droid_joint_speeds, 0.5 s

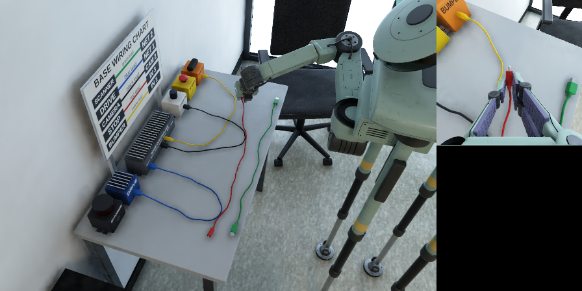R joints 85 106 -91 126 -109 88 105, 647 -260 59, 25 -49 -84, -89 -47 0, 13. Torso joints 600. Base. Camera 350 918 1093, 22 -63 -74, -95 -32 0

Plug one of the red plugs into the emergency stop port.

[0.07, -0.06, -0.05, -0.06, -0.27, -0.45, -0.61, 1.00, 0.000, 0.000, 0.000, 0.000]
